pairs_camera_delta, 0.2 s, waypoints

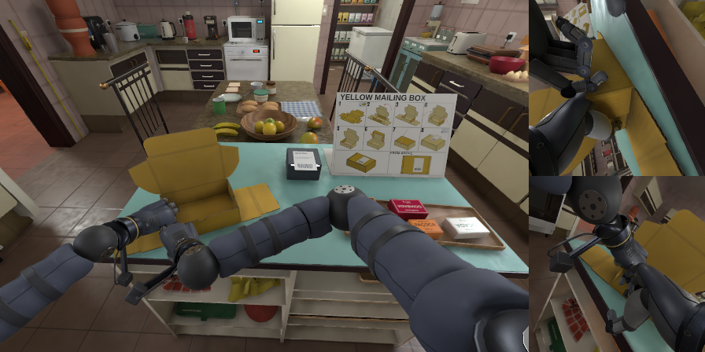R -233 195 566, -26 56 79, -54 -76 36, 35, tips 15 12 112, 16 80 112, 6 44 74, -10 40 66, -21 39 59. L -300 119 661, -30 -4 95, -93 25 -28, 0, tips 11 -42 122, 17 -54 125, 4 -54 125, -12 -55 122, -29 -52 109. Base. Head -19 40. Camera 535, 0 -77 -64

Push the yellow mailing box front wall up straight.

R: position x=+12 y=+3 z=-18 rotation rx=-0.3 ry=+0.4 rz=+0.1 grip=+4 thumb thumb_x=+0 thumb_y=-1 thumb_z=+0 index index_x=-2 index_y=+8 index_z=+0 middle middle_x=+0 middle_y=+0 middle_z=+0 ring ring_x=+0 ring_y=+0 ring_z=+1 little little_x=+1 little_y=+0 little_z=+0 | L: position x=-2 y=+12 z=+9 rotation rx=+0.4 ry=-0.4 rz=+0.6 thumb thumb_x=+7 thumb_y=-26 thumb_z=-13 index index_x=+3 index_y=+16 index_z=-7 middle middle_x=+1 middle_y=+8 middle_z=-4 ring ring_x=+0 ring_y=+3 ring_z=-1 little little_x=+2 little_y=+1 little_z=+0 | base forward=+0 left=+0 turn_left=+0.0
